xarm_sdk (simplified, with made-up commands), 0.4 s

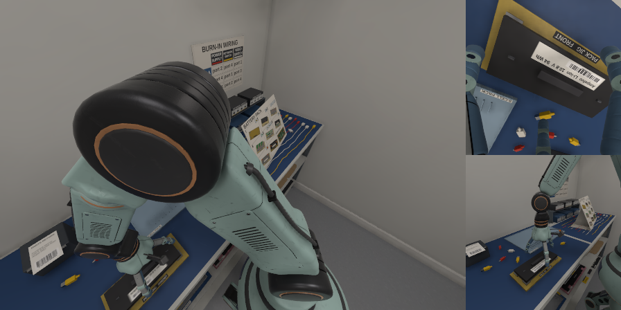R 308 241 72, 0 -1 -100, 1 100 -1, 142, tips 0 -83 146, 70 41 147, -71 41 147. Base. Camera 26 149 680, 47 -53 -70, -75 -66 0
arm.set_servo_cartesian([308.4, 241.0, 72.0, -179.6, 0.2, 179.5])
arm.set_gripper_position(850)
arm.move_thumb(0.0, -83.4, 146.3)
arm.move_index(70.3, 41.0, 146.6)
arm.move_middle(-71.4, 41.3, 146.7)
base.move(0.0, 0.0, 0.0)

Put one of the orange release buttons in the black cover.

arm.set_servo_cartesian([312.6, 236.3, 75.6, -179.6, 0.2, 179.5])
arm.set_gripper_position(703)
arm.move_thumb(0.0, -66.2, 146.4)
arm.move_index(56.0, 32.2, 146.2)
arm.move_middle(-56.7, 32.8, 146.5)
base.move(0.0, 0.1, 0.0)
